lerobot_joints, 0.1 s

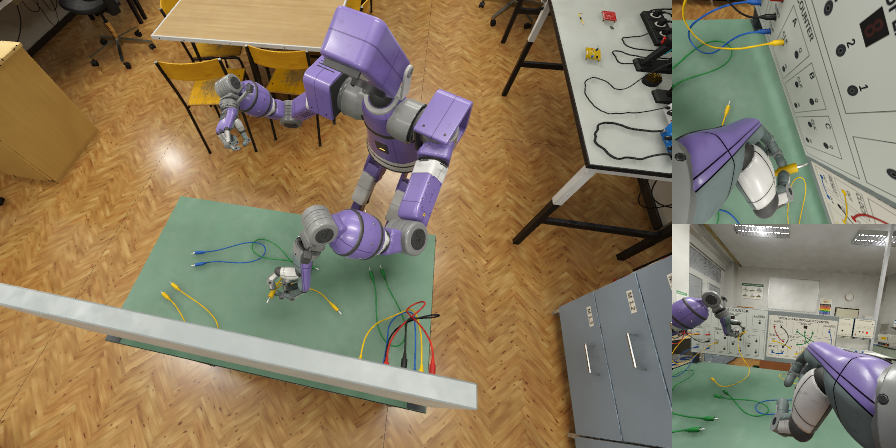R joints 21 41 52 119 101 -88 0, 374 -343 233, 22 62 -75, 88 20 42, 10, tips 18 30 106, 18 65 108, 6 44 74, -10 40 66. L joints 92 16 -34 86 35 -98 163, 685 76 266, 75 -56 -35, -1 -54 84, 0, tips 17 -35 107, 19 -55 109, 7 -45 63, -10 -43 56. Torso joints 433. Base. Camera 765 370 1018, -37 -32 -87, -59 81 -4
{"right_j1.pos": 21.5, "right_j2.pos": 41.2, "right_j3.pos": 51.8, "right_j4.pos": 119.1, "right_j5.pos": 101.4, "right_j6.pos": -88.2, "right_j7.pos": -0.4, "right_grip.pos": 10, "right_thumb_x.pos": 17.6, "right_thumb_y.pos": 29.6, "right_thumb_z.pos": 106.4, "right_index_x.pos": 17.8, "right_index_y.pos": 64.6, "right_index_z.pos": 108.0, "right_middle_x.pos": 6.4, "right_middle_y.pos": 43.5, "right_middle_z.pos": 74.0, "right_ring_x.pos": -10.2, "right_ring_y.pos": 40.0, "right_ring_z.pos": 66.1, "left_j1.pos": 92.0, "left_j2.pos": 15.9, "left_j3.pos": -34.3, "left_j4.pos": 86.4, "left_j5.pos": 35.2, "left_j6.pos": -98.4, "left_j7.pos": 162.8, "left_grip.pos": 0, "left_thumb_x.pos": 16.6, "left_thumb_y.pos": -34.9, "left_thumb_z.pos": 106.5, "left_index_x.pos": 18.7, "left_index_y.pos": -55.5, "left_index_z.pos": 109.1, "left_middle_x.pos": 6.6, "left_middle_y.pos": -45.1, "left_middle_z.pos": 62.8, "left_ring_x.pos": -10.0, "left_ring_y.pos": -43.0, "left_ring_z.pos": 55.9, "t1.pos": 433.4, "forward.pos": 0.0, "left.pos": 0.0, "turn_left.pos": 0.0}

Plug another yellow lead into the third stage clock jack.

{"right_j1.pos": 21.4, "right_j2.pos": 41.1, "right_j3.pos": 51.7, "right_j4.pos": 119.0, "right_j5.pos": 101.4, "right_j6.pos": -88.2, "right_j7.pos": -0.5, "right_grip.pos": 10, "right_thumb_x.pos": 17.7, "right_thumb_y.pos": 29.2, "right_thumb_z.pos": 106.8, "right_index_x.pos": 17.8, "right_index_y.pos": 64.4, "right_index_z.pos": 108.0, "right_middle_x.pos": 6.3, "right_middle_y.pos": 43.6, "right_middle_z.pos": 74.0, "right_ring_x.pos": -10.2, "right_ring_y.pos": 40.0, "right_ring_z.pos": 65.7, "left_j1.pos": 89.8, "left_j2.pos": 14.5, "left_j3.pos": -32.9, "left_j4.pos": 78.1, "left_j5.pos": 34.8, "left_j6.pos": -96.3, "left_j7.pos": 163.9, "left_grip.pos": 0, "left_thumb_x.pos": 17.1, "left_thumb_y.pos": -48.9, "left_thumb_z.pos": 98.5, "left_index_x.pos": 21.6, "left_index_y.pos": -40.5, "left_index_z.pos": 99.1, "left_middle_x.pos": 6.6, "left_middle_y.pos": -45.2, "left_middle_z.pos": 62.4, "left_ring_x.pos": -9.9, "left_ring_y.pos": -43.5, "left_ring_z.pos": 55.1, "t1.pos": 433.6, "forward.pos": 0.0, "left.pos": 0.1, "turn_left.pos": 0.0}
